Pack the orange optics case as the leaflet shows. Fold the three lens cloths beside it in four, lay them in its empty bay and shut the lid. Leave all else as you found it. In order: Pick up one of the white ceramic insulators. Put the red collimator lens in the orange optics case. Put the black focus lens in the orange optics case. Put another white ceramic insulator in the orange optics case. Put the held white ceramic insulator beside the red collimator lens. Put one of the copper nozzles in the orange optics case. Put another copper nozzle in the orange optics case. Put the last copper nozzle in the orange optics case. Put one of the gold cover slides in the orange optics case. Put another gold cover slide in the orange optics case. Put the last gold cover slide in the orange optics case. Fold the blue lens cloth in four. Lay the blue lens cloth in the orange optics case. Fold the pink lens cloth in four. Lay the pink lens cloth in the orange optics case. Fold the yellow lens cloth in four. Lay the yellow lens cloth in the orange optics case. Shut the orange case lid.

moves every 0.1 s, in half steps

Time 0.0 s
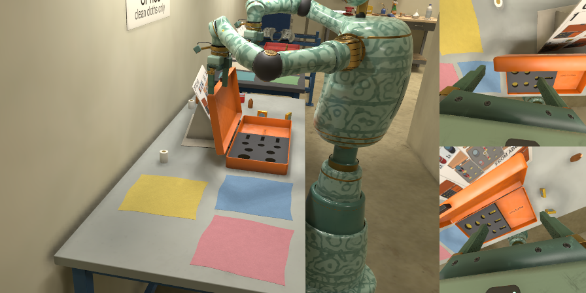C523 R537596718500600500543500590110e597538757 L499605625500600500544500590110e535568565

L502498500500500500462
L494494509
R502498500 L480488522
L466482543
L451480560500498500500
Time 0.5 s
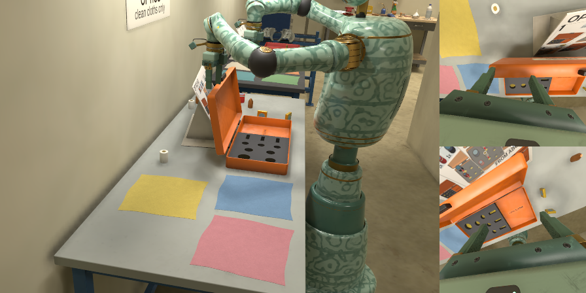C523 R537596718500600500543500590110e597538757 L494603631500600500543500590072e532567571

L440484571
L439492573
L437496573
L437496573
L445498565500500502500
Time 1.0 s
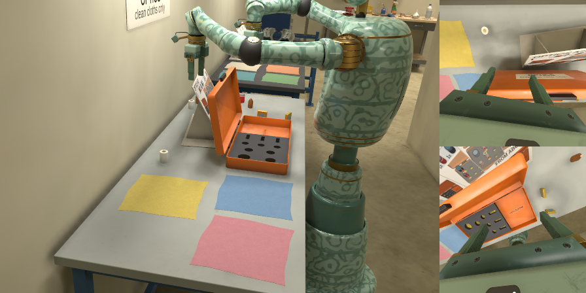C523 R537596718500600500543500590110e597538757 L476601651501600500543500590072e526564599

L461500550
L477500529
L490498510
hold
hold
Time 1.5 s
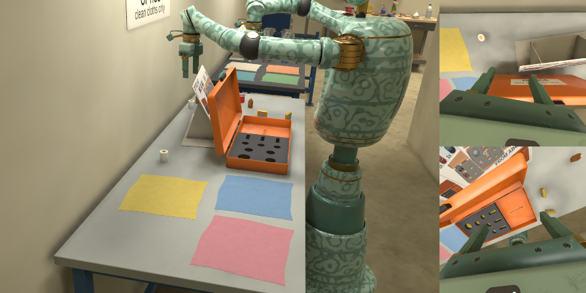C523 R537596718500600500543500590110e597538757 L471600656500600500543500590072e526562612

hold
B500502499
B499507497
B497514495
B496522492
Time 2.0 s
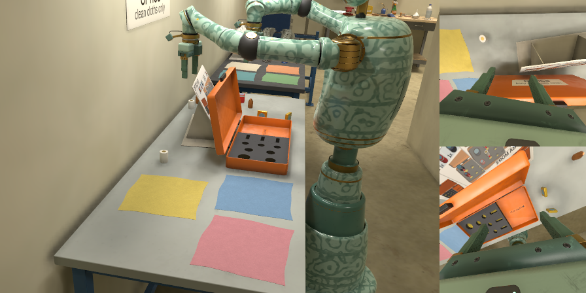C523 R537596716500600500544500590110e597538754 L470600654500600500544500590072e525562610

B495529489
B493534487
B492539485
B492544483
B492547482
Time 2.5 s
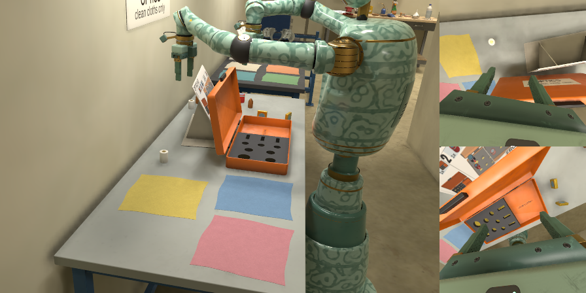C523 R535596702500600500549500587110e597538737 L466600644500600500548500588072e518562597

B492549482
B491550482
B491550481
B491549481
B492546483
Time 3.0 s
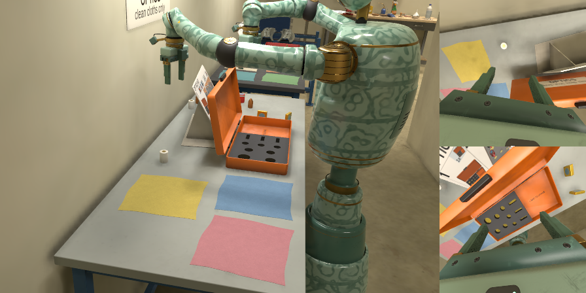C523 R530596681500600500555500583110e596538714 L457600628500600500555500584072e506562579

B493543484
B493539485
B494533487
B495527490
L503498503 B496520493
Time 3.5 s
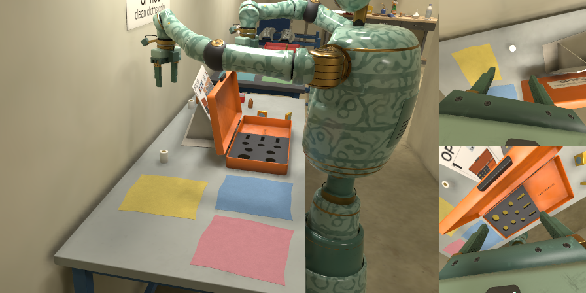C523 R527596669500600500559500581110e593538697 L451601620500600500558500581072e497562567

B497513495
hold
hold
hold
hold
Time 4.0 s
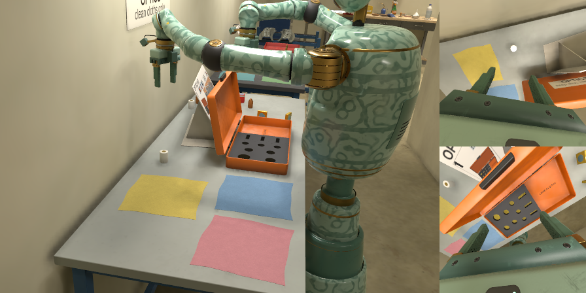C523 R527596668500600500560500580110e593538694 L450600619500600500559500581072e496562565

hold
L499518498503502503500
L498540501507504508500
L494564502510504513500
L492582501513506516500
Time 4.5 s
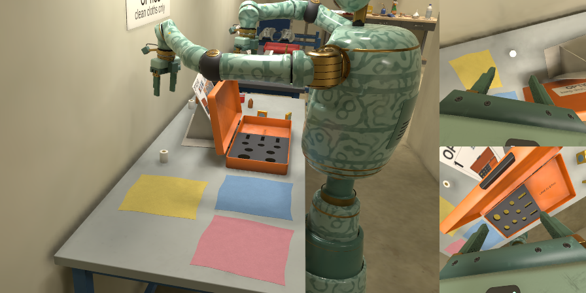C523 R526596667500600500560500580110e593538694 L449611619493600505561500579072e494568560

L491590499515506516500
L492588501515506516500
L494584502512506514500
L497580503510504513500
L498576505508502510500
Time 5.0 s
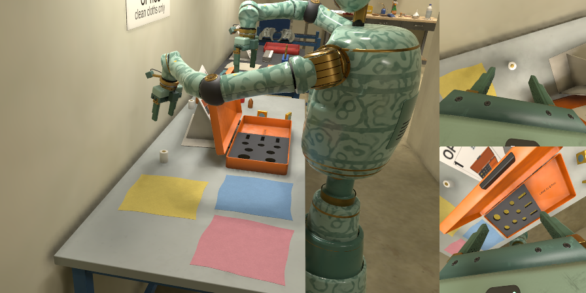C523 R526596667500600500560500580110e593538694 L447635620480597516565500576072e495584550

L500572504507502508500
L500570504507500506500
L500570504506500504500
L500570504504500505500
L501568504504500505500
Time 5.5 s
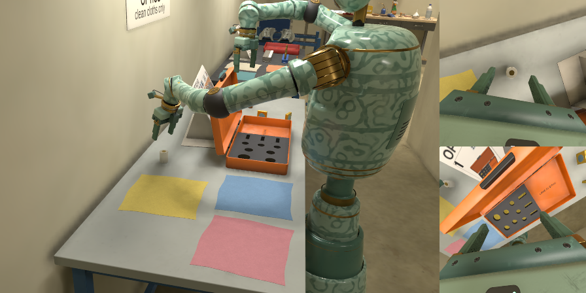C523 R526596667500600500560500580110e593538694 L447654621476595521566500575072e499594550

L501554504504500505500
L501538502
L502520499
L502506499
hold
L500498500
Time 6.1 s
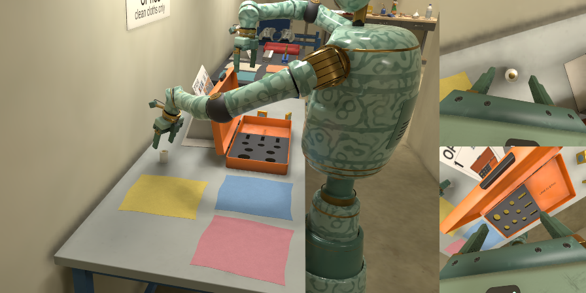C523 R526596667500600500560500580110e593538694 L447661622475594522566500575072e501598551

L500500500500500500488
L500506500
L502514499
L502524499
L503532501501500502500
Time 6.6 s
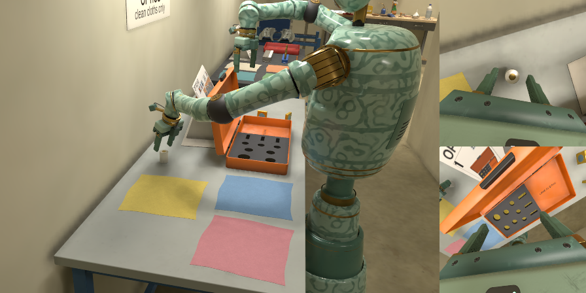C523 R526596667500600500560500580110e593538694 L447665622475594523566500575060e502599552

L503534501
L502534499
L502526499
L502518499
L502510499
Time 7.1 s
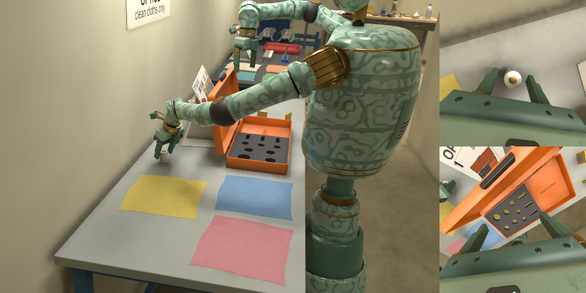C523 R526596667500600500560500580110e593538694 L447672622474594523566500575060e504602554

hold
hold
L500498500500500500460
L500498500500500500460
L502498499500500500460
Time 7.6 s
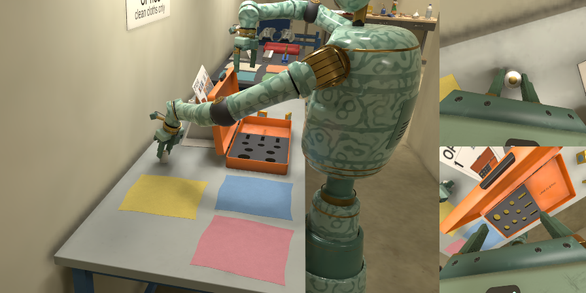C523 R526596667500600500560500580110e593538694 L447673622474594523566500575033e504602555

L502498499500500500467
hold
hold
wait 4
L502482499
L502466499
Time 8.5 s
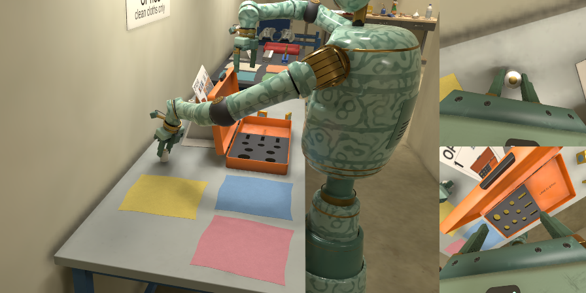C523 R526596667500600500560500580110e593538694 L447671622474594523566500575033e504602554

L500450496
L505442491500504500500
L520444470500514500500e482478438
L536454451500524500500
L547468436500530500500
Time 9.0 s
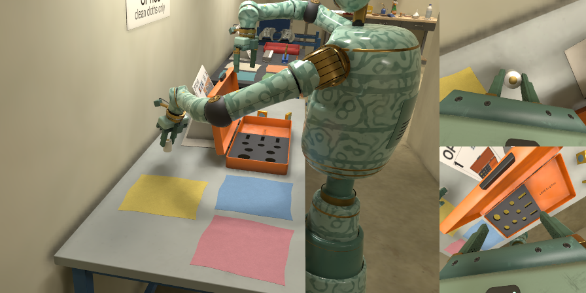C523 R526596667500600500560500580110e593538694 L452658616475594525573501569033e500598540

L553480427499532498500
L556486426499534498500
L555486426499534498500
L555486426499534498500
L556486426499534498500
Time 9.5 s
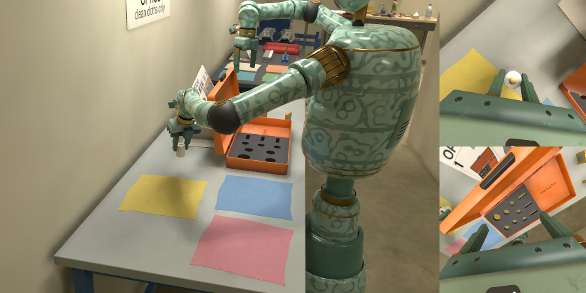C523 R526596667500600500560500580110e593538694 L466654597484594531590501543033e503593514

L556488426499534498500
L555488426499534498500
L545488441500528500500
L532492457502520499500
L517496478
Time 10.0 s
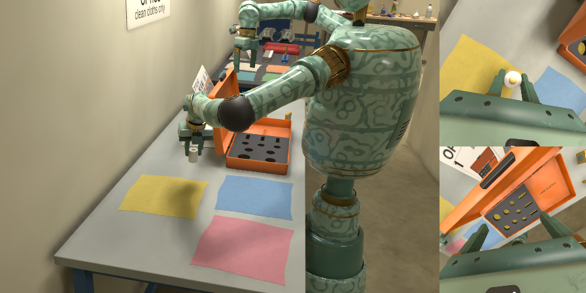C523 R527596667500600500560500580110e593538694 L480651579494594534598500517033e509584497

L506498493499504498500
hold
hold
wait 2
B500498502
B500493510
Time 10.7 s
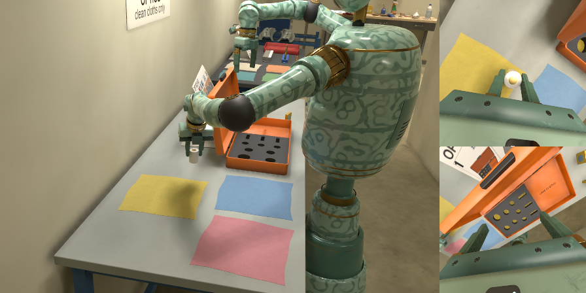C523 R526596667500600500559500580110e593538694 L480651579494594534599500517033e510583496

B501484520
B502475531
B502468541
B502461550
B503454558
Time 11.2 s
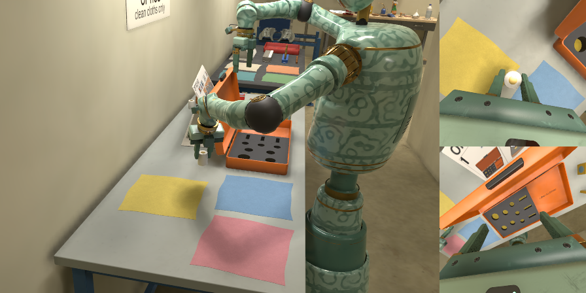C523 R524596668501600500549500587110e586538703 L489651574490594533596500529033e529583496

B505448565
B506444570
B506441575
B506439578
B506438578
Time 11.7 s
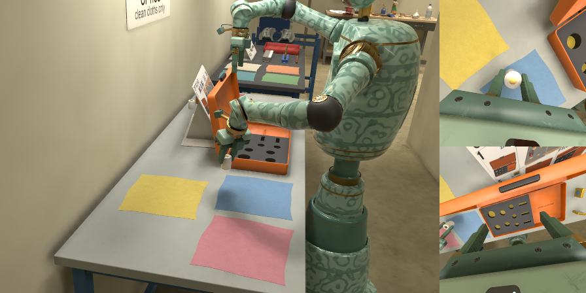C523 R518596668500600500523500597110e569538719 L510651569482594529584500554033e570583503

B506438578
B506440576
B505443572
B504446567
B504451561
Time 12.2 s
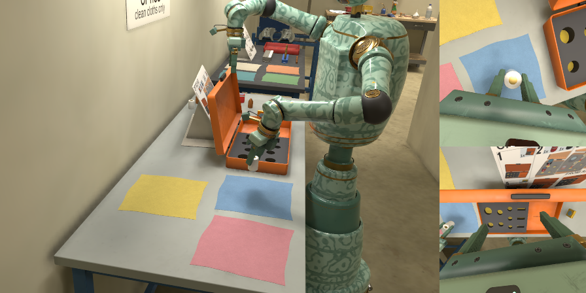C523 R513596667500600500496500600110e548538729 L533651569474594523566500575033e608583523

B504458553
B503465544
B502473535
B501481525
B500489513
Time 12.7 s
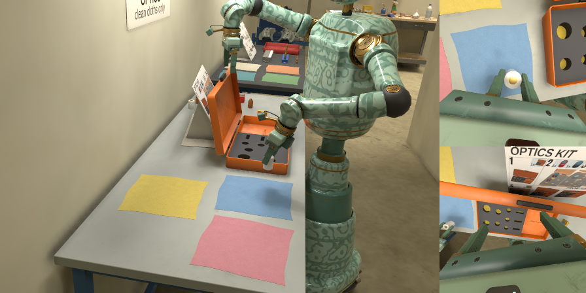C523 R510596665500600500480500598110e535538732 L544651572471594518554500584033e626583538

hold
hold
L501500498
hold
hold
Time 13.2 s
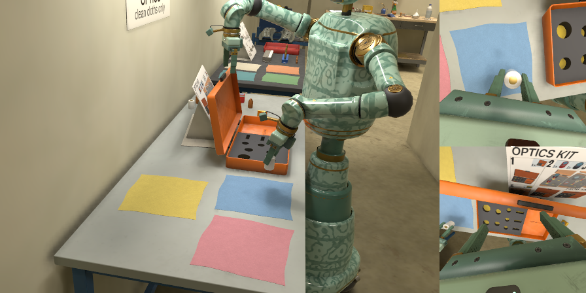C523 R510596665500600500479500598110e534538733 L545651572471594518553500585033e627583539

hold
hold
R501500521500504500470
R501500547500510500500
R500500576500516500500
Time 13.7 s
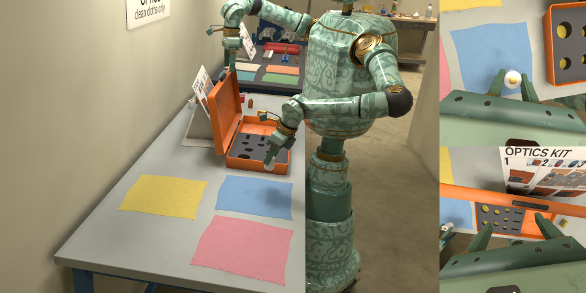C523 R510596670500600500483500599080e535538738 L545651572471594518553500585033e627583539

R498500593500520500500
R499500600500522500500
R499500600500522500500
R499502600500522500500
R500502603501522498500
